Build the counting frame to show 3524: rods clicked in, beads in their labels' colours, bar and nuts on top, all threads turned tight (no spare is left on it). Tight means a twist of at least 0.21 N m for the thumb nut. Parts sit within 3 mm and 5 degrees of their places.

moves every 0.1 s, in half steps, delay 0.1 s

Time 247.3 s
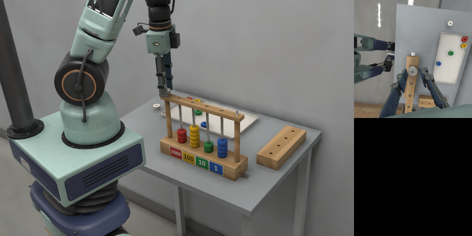C529 R481641550500600500510500600037e486517481

R500500500500398500500
R500500500500396500500
R500500500500396500500
R500500500500398500500
R500500500500398500500
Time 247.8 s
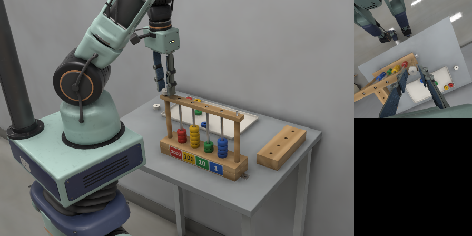C529 R480641550500600500422500563037e500527477

R501500502500420500500
R500502500500462500500
R500500500
hold
R500500500500502500478
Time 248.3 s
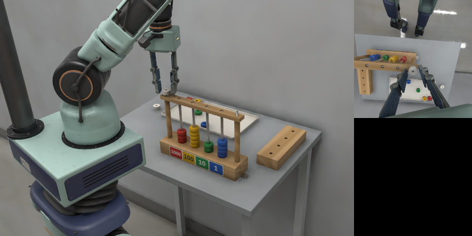C529 R481641551500600500405500531037e505532475

hold
R500500500500500500500
hold
hold
hold
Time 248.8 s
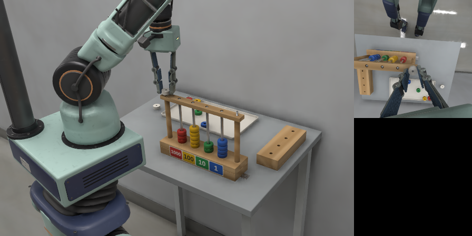C529 R481641551500600500405500532027e505532476

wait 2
R500500500500546500500
R500500500500592500500
R500500500500608500500e452458512
R500500500500608500500
R500500500500608500500
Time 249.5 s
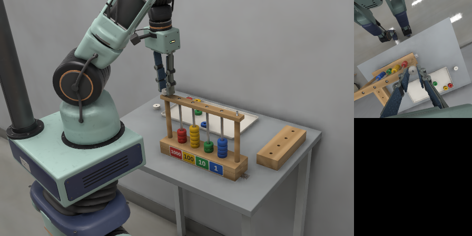C529 R481641550500600500452500588027e495523478

R498500501500608500500
R498502501500608500500
R498502501500608500500
R498502501500610500500
R496502502500610500500
